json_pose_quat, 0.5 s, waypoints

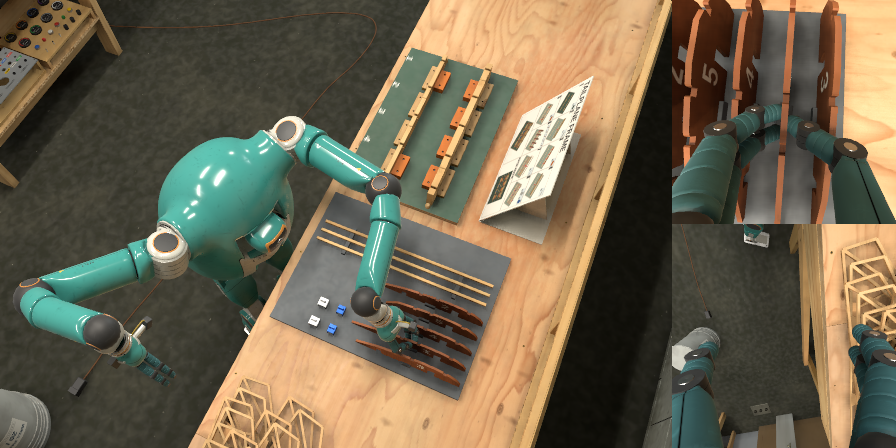R 225 -455 236, 4 3 -100, 98 18 5, 126, tips 0 -75 146, 12 74 147, -12 74 147. L 632 47 63, 46 21 -86, 33 -94 -5, 0, tips 0 9 145, 12 -8 146, -12 -8 146. Base. Camera 880 -369 1681, -35 30 -89, 73 68 -6
{"right": {"position": [0.225, -0.455, 0.236], "rotation": [0.008, 0.640, 0.768, 0.024], "gripper": 0.126, "thumb": [0.000, -0.075, 0.146], "index": [0.012, 0.074, 0.147], "middle": [-0.012, 0.074, 0.147]}, "left": {"position": [0.632, 0.047, 0.063], "rotation": [0.067, -0.953, -0.154, -0.252], "gripper": 0.000, "thumb": [0.000, 0.009, 0.145], "index": [0.012, -0.008, 0.146], "middle": [-0.012, -0.008, 0.146]}, "base": [0.000, 0.000, 0.000]}

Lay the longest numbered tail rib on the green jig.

{"left": {"position": [0.628, 0.053, 0.111], "thumb": [0.000, -0.015, 0.130], "index": [0.012, 0.011, 0.137], "middle": [-0.012, 0.013, 0.135]}}
